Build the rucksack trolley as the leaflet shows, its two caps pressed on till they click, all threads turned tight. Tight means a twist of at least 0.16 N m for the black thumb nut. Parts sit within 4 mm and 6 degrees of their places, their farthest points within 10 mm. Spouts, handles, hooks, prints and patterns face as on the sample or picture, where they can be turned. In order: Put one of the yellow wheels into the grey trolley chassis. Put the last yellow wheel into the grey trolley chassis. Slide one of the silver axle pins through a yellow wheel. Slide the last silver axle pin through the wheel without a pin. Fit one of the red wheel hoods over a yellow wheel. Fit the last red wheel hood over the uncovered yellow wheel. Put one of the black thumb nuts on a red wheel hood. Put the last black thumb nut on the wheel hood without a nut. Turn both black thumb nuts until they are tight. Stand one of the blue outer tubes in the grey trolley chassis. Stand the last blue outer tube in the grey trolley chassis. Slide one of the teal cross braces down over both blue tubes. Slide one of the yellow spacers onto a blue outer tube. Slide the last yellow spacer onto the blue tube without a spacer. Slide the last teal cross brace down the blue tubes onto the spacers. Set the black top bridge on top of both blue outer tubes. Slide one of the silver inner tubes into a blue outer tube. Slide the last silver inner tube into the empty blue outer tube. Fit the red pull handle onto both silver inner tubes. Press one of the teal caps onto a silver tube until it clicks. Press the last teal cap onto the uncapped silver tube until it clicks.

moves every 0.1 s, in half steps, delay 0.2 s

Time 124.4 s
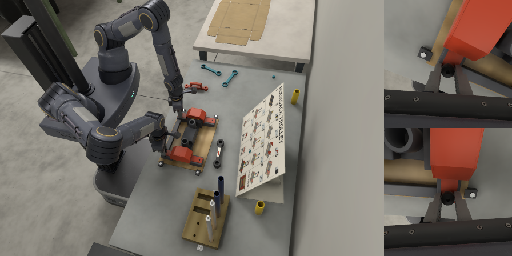C554 R442765411500600499468499405022e420659353 L460765466500600501487501401022e454628471

R499498502501612498500 L500498500497604501500
R499498502501610498500 L500498500497602501500
R499498502501610498500e488520487 L500498500499604502500
R499498502501610498500 L500498500499604502500
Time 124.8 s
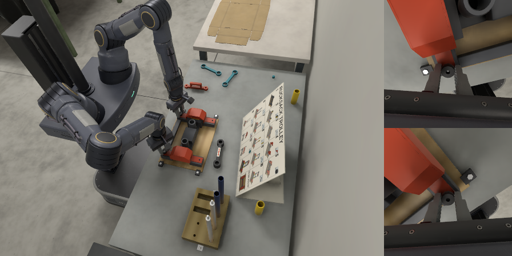C554 R442765411499600499410499456022e419663351 L460765466500600501424501436022e455628473

R499498502501610498500e487522486 L500498500499604502500e522506540
R497498501499610497500 L500498500499604502500
R497498501499608497500e488524489 L502498501499602502500
R497498501499610497500 L502498501499602502500
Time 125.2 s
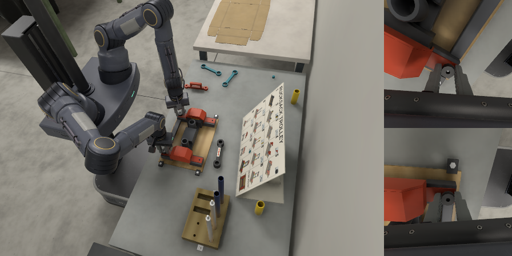C554 R443765411499600500405499532022e416667349 L460765466501600500400501505022e457629478

R497498501499610497500e488526489 L502498501499604502500
R497498501498612499500 L502498501502604501500
R497498501498608499500e488528492 L502498501502602501500
R497498501498608499500 L502498501502602501500
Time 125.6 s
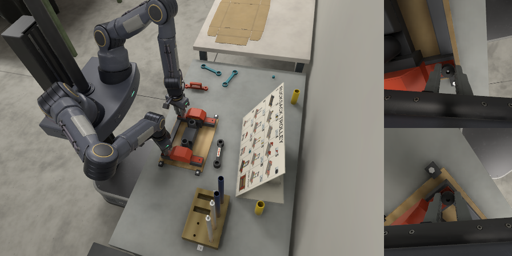C554 R443765411500600501447499585022e414671347 L460765466501600500424501565022e460630483

R497498501498612499500e489530495 L502498501502606501500
R497498501498610499500 L502498501502604501500
R497498501498610499500e488534496 L502498501502604501500
R496498503499610502500 L502498501503604499500
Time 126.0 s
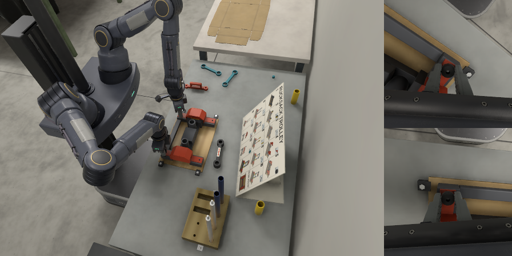C554 R443765411500600501531499595022e411678345 L460765466500600499497501600022e465633493

R496498503499610502500e489536499 L502498501501604498500
R496498503499610502500 L502498501501604498500
R498498504499610502500e487536498 L502498501501602498500
R498498504500610500500 L502498501501604498500
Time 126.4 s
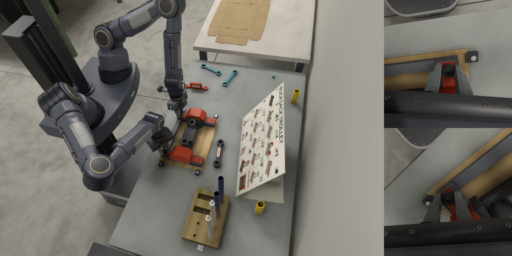C554 R443765411501600500584499554022e409683344 L460765466500600499558501581022e467634497

R498498504500610500500e483548503 L502498501501604498500
R499498502502584501500e479550503 L503498499501578498500
R499498502502544501500 L503498499501540498500
hold
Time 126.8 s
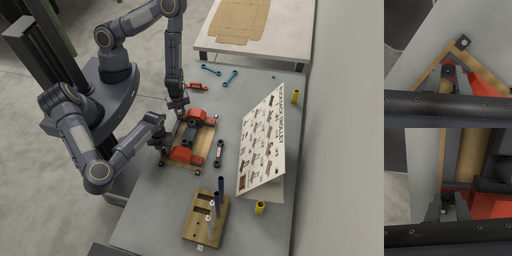C554 R442765411500600500596499472022e404694344 L460765466499600500599501514022e468636500

hold
R499498502500500500511 L502498501501498498511
hold
hold
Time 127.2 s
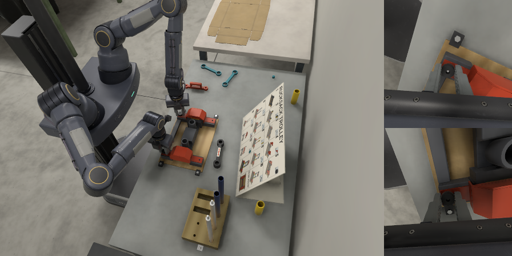C554 R442765411501600500592499462022e404695344 L460765466499600500600501504022e468636501

L500498500
hold
R497498501
hold
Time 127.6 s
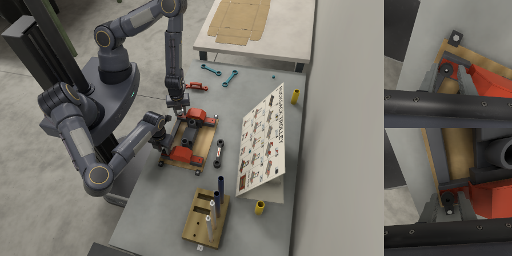C554 R443765411500600500592499462033e404695344 L460765466500600500600500504033e468636500

R497498501500474500500 L497500501500472500500
R499500502500434500500e510480498 L497500501500430500500e500500500
R499500502500406500500 L499500502500400500500
R499498502500400500500e514466498 L499498502498392499500
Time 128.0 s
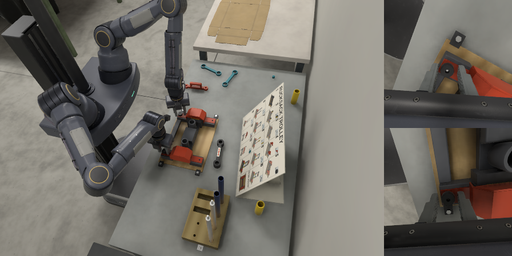C554 R442765411500600500596500473033e404694344 L460765466500600500598500517033e468636500

R498496499500398500500 L499498502498390499500
R498498499500398500500e514468503 L497498501500390500500
R497500501500396500500 L497500501500388500500
R499498502500398500500e515470505 L498498499500390500500
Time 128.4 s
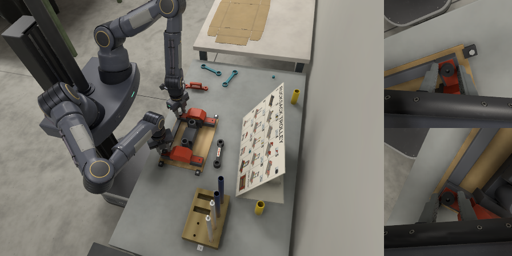C554 R442765411500600500586500550033e408685344 L460765466500600500551500586033e467635497

R499498502500396500500 L497498501500388500500
R499498502500398500500e513470505 L499498502500390500500
R500498500500398500500 L497500501500390500500
R497498501500398500500e511474505 L499500502500390500500
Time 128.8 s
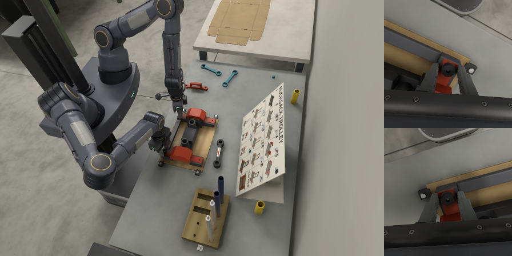C554 R442765411500600500539500592033e410680345 L460765466500600500485500599033e465633493

R497498501500398500500 L499498502500392500500e487492469
R497500501500398500500 L497498501500392500500
R500500500500400500500e510478507 L497500501500392500500e491496482
R500498500500398500500 L497500501500390500500e482494464
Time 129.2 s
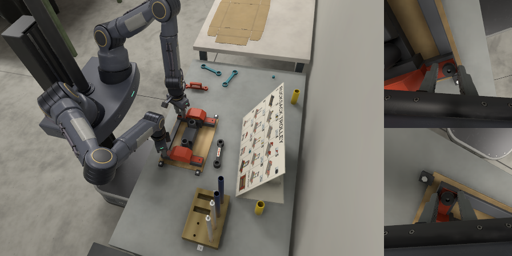C554 R442765411500600500460500592033e413673346 L460765466500600500415500552033e461630485

R499498502500398500500 L499500502500388500500
R499498502501396498500e511478510 L498498499500390500500
R497498501500398500500 L499498502500392500500
R499498502500398500500e509484509 L499500502500392500500
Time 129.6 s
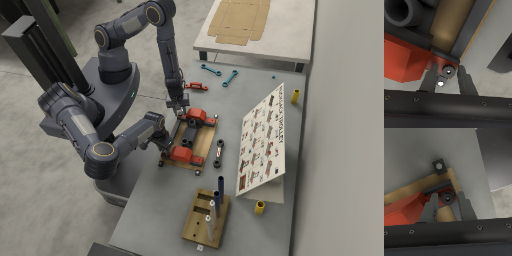C554 R442765411500600500409500542033e416668348 L460765466500600500403500476033e458629477

R499498502500398500500 L497500501500392500500
R499500502500396500500 L497498501500390500500
R497498501500396500500e507484508 L497498501500390500500
R498498499500398500500 L499500502500390500500
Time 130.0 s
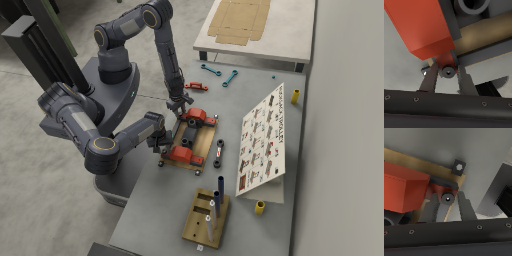C554 R442765411500600500402500480033e417665349 L460765466500600500439500421033e456629474

R498498499500400500500 L499500502500392500500
R499498502498396499500e510486512 L500498500500390500500
R499500502500422500500 L499498502500418500500
R499500502500462500500 L497498501498460499500
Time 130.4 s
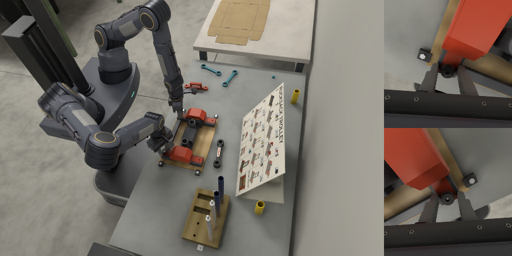C554 R442765411500600500439500421033e419661351 L460765466500600500512500401033e454628471

R500498500500490500500
L497500501500500500500
hold
R499500502500502500467 L500498500500500500467
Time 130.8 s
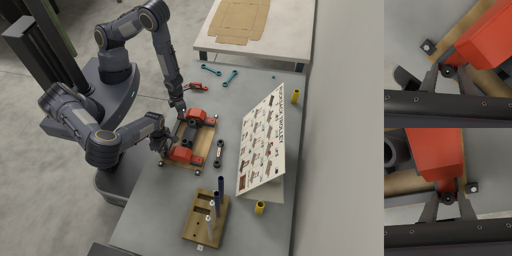C554 R442765411500600500463500407033e419660352 L460765466500600500539500408033e453628470

hold
hold
R497498501
hold
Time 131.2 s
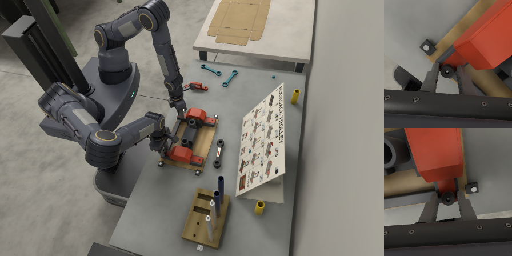C554 R443765411500600500462500408033e419660352 L460765466500600500539500408022e453628470

hold
hold
R499498502500526500500 L500500500498528499500
R499498502500566500500 L500500500500572500500
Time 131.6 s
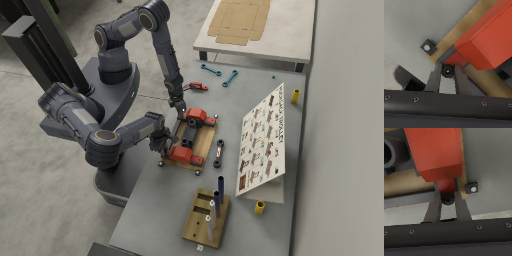C554 R442765411500600500462500408022e419660352 L460765466500600500539500408022e453628470

R499498502501596498500e493516492 L500500500500602500500
R499498502501604498500 L500500500500612500500
R499498502500606500500e490522488 L500500500500612500500
R499498502501606498500 L500500500500612500500
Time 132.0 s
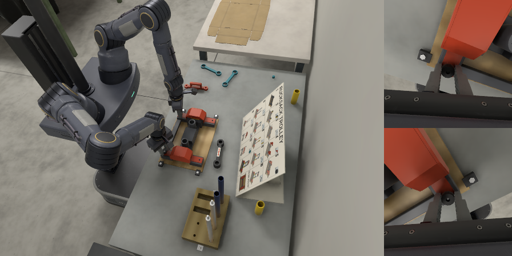C554 R442765411500600500423500436022e419662351 L460765466500600500489500401022e454628471

R499498502501604498500e489524490 L499500502500612500500
R499498502500606500500 L499500502500612500500
R497498501500606500500e489524490 L499500502500612500500
R497498501500606500500 L499500502500612500500
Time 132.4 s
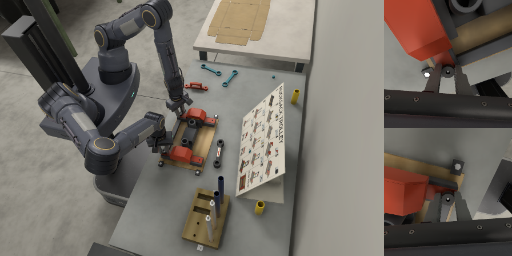C554 R443765411500600500401500514022e416667349 L460765466500600500415500447022e456628475

R497498501500608500500e488526489 L501500503500614500500e524508541
R497498501500610500500 L501500503500614500500
R497498501500614500500e487530491 L501500503500618500500
R497498501500612500500 L501500503500618500500
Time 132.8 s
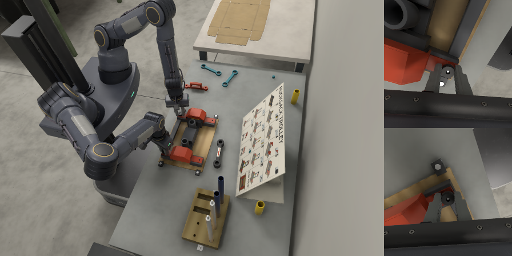C554 R443765411500600500435500576022e414671347 L460765466500600500402500521022e460629481

R497498501500616500500e488532494 L501500503500620500500
R499498502500616500500 L504500502500622500500
R499500502500612500500e488532494 L502500501498620499500
R499500502500614500500 L500500500498620499500
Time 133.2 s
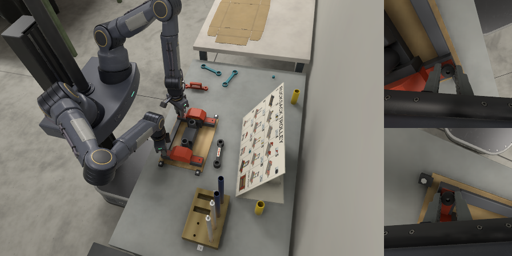C554 R442765411500600500504500600023e412677345 L460765466499600500446499584023e464632490

R499500502500612500500e485538495 L500500500498620499500
R499500502500612500500 L498500499500620500500
R496500503500614500500 L497500501500618500500
R499500502500614500500e484538496 L497500501500620500500
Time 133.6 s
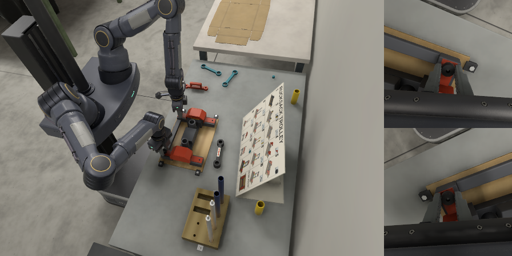C554 R443765411500600500564500577023e410681344 L460765466500600500513500599023e466634495

R499500502500612500500 L496500503500620500500
R500500500501614498500e480542499 L496500503500620500500
R497500501500588500500 L497500505500594500500
R498500499500548500500 L496500507500548500500
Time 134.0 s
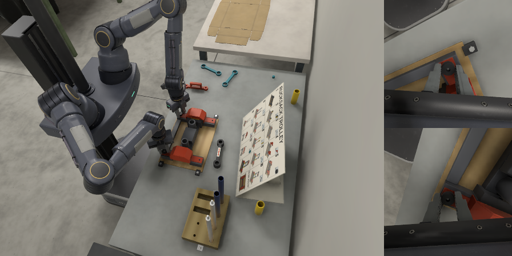C554 R442765411500600500600500503023e406690344 L460765465500600500586500552023e468636500

hold
L498500508
R498500499500506500511 L498500508503508499511
hold
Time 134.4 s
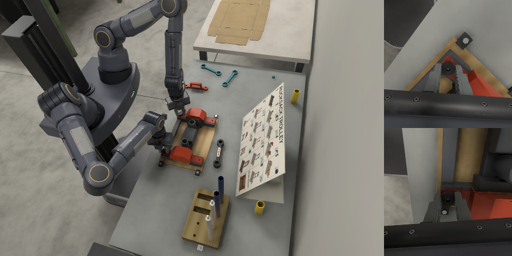C554 R443765411500600500599500485022e405692344 L460765465500600499594500535022e468636500

hold
hold
hold
hold
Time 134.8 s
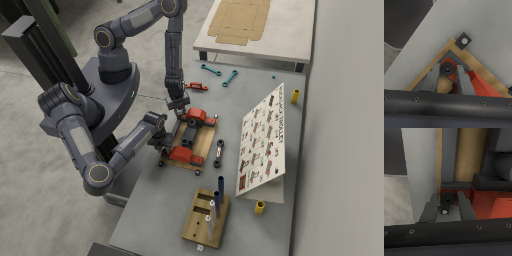C554 R442765411500600500599500483033e405692344 L460765466500600500594500533033e468636500

R499498502 L497500501500500500500
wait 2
R497496501500500500505 L499496502
R497480501 L499474502
R497462496 L498448504500498500500
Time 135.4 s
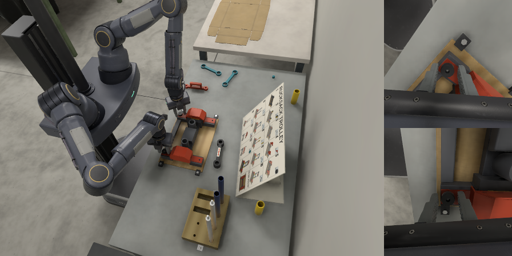C554 R442765411500600500598500482033e405692344 L460765466500600500595500532033e468636500

R488464480502504496500e475484483 L503420508500488500500
R477482457501510494500 L507402517498478499500
R469502433505520489500 L511396522498472499500
R469510415508526484500 L511396526501468498500
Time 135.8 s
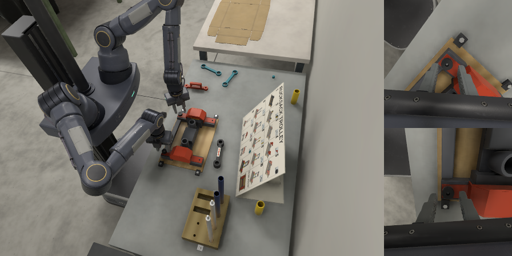C554 R442760409501600501598499482038e403689342 L460756467500600500594500535033e465629505

R478514406510530480500e360500458 L515396528501466498500
R495512405510530480500e370506474 L517398529498464499500
R512508410512530481500 L517402529498462499500
R525502416512530481500 L517404529500462500500
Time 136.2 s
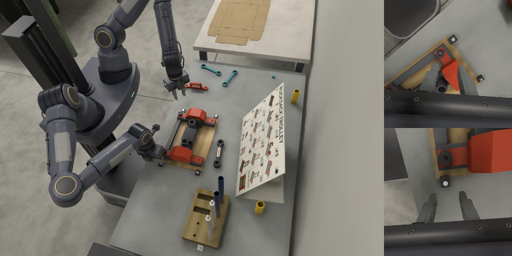C554 R436761391513599505592489462038e373688331 L464732472502600500582499557033e449610522

R534498421513530480500 L519404530500462500500
R542492427513530480500 L519404530498464499500
R547488430514530480500 L518402531498462499500
R553484435516530481500e474520507 L518400531498462499500
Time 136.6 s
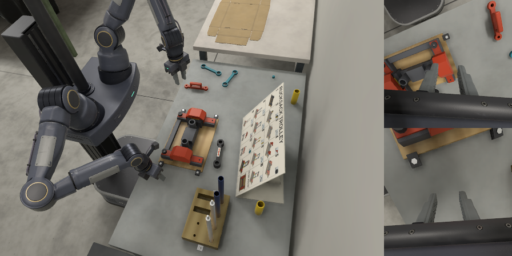C554 R442762373528595510580482443038e358689331 L468712478502600499564499577033e434601531

R558480440516530481500e480528508 L519400532498464499500
R559478445517528480500e492524507 L519400532498466499500
R564476445517528480500e499524506 L519398532498466499500
R563474447519526480500 L518400531500470500500
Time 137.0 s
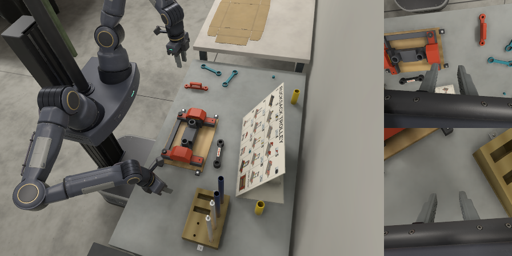C554 R453759360543589513563480425038e354693332 L471691484503600499542500591033e419595535

R566472450521526481500 L513416527500478500500
R571470449521526481500 L511434522500486500500
R574470448521524481500e529528508 L505466512500494500500
R576472447522524480500e535532511 L502488505
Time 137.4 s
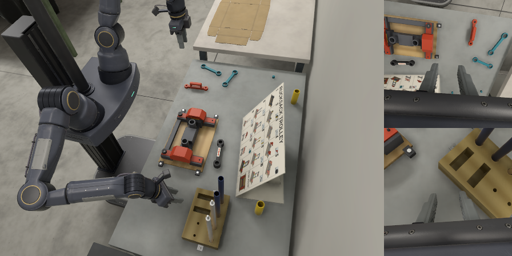C554 R467754349557581516545485412038e357698333 L475672490504600498524501597033e411593536

R583478448522524480500e547534513
R586484450521522481500e560532515
R577500463516516486500
R560512479510510489500
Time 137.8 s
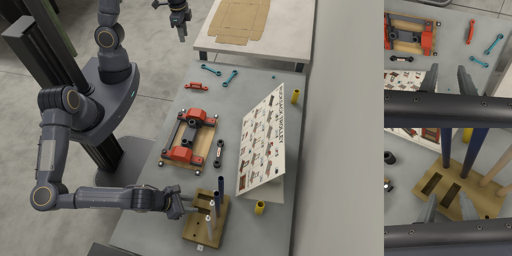C554 R481749339568571517530493405038e363702335 L475670491504600498522501597033e411593536

R532512494
R509504500501502498500
hold
hold
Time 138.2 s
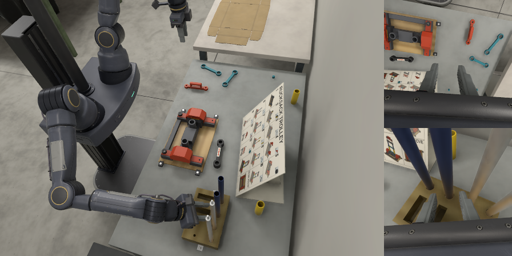C554 R494751334575564517523500403038e373707338 L476670491504600499522500597033e411593536

R499498502
hold
L498500504
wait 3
R518512505
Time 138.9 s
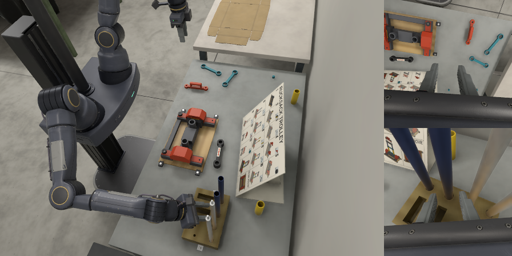C554 R494751334575564517522500402038e373707338 L475670491504600499522500597033e411593536

R534526508
R541532512
R533528510
R521516508
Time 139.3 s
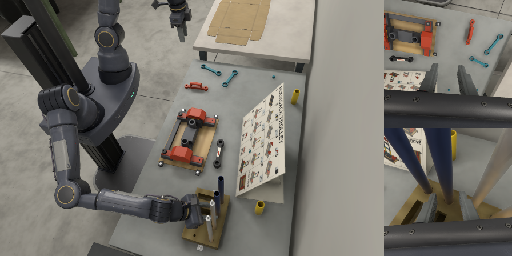C554 R500755335575564517522500403038e379709340 L476670491504600499522500597033e411593536

R507504504
hold
hold
hold
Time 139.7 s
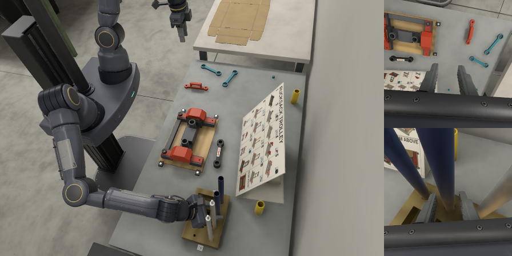C554 R503758336575564517522500402038e382710341 L476670491504600499522500597033e411593536

hold
R499498502500500500462
hold
hold
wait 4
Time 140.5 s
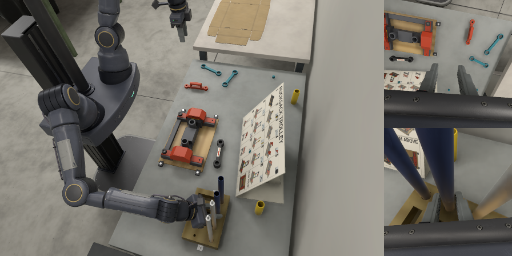C554 R503758336575564517522500402020e382710341 L476670491504600499522500597033e411593536

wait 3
R498474499
R497450501
R495436504
R487442512
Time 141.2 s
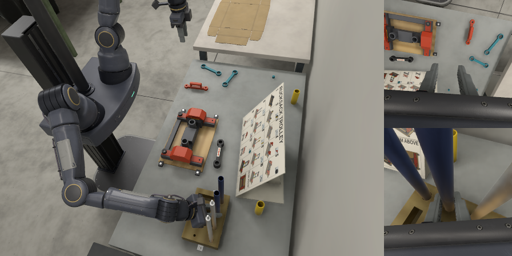C554 R503755335575564517522500402020e382709341 L476670491504600499522500597033e411593536

R465448529496494503500e466478483
R442452547495486504500
R429458565495480504500
R424464574495476504500
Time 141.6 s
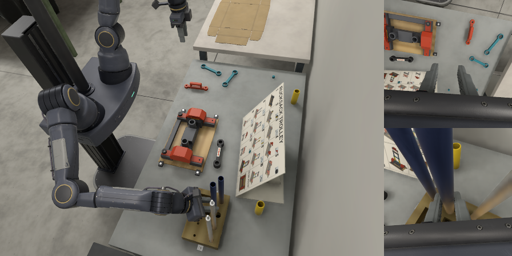C554 R496743341573566519526498403020e375702336 L476670491504600499522500597033e411593536

R432464584495474504500
R439464593495472504500e469480491
R450464602497470505500e488484494
R460466605498468504500
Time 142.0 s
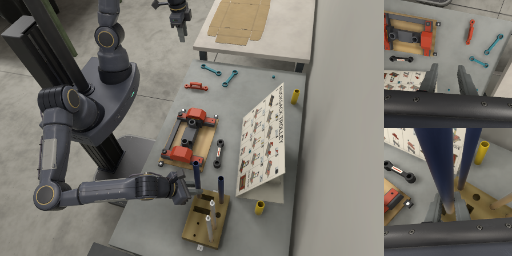C554 R483736357567569528542496409020e365697333 L475670491504600499522500597033e411593536

R467474609501468503500
R471484613502466501500
R474494617504468500500e526512506
R476500618504468500500e533522510
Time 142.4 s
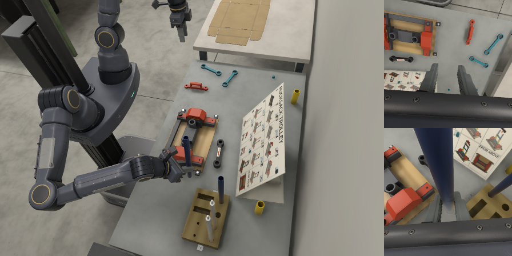C554 R475731378558570541561497421020e367695332 L475670491504600499522500597033e411593536

R478508614507470499500e534528513
R481512616508470497500e537530515
R482516610509474496500e537532519
R483518604507476495500e537534521
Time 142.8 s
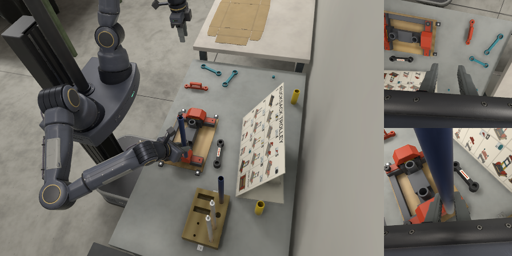C554 R471733402547568556577499436020e373700334 L476670491504600499522500597033e411593536

R486520585506484496500e530532520
R491518558504490497500
R493510530
R495502509
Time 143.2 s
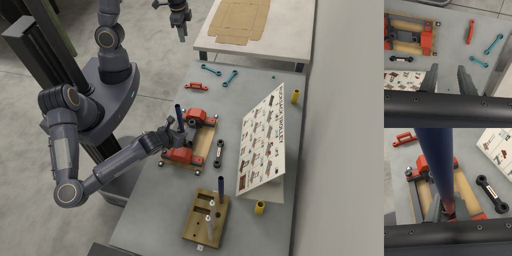C554 R469737418542565564584500445020e379705337 L476670491504600499522500597033e411593536

R497498501
hold
hold
R498504499502500501500
R498508499
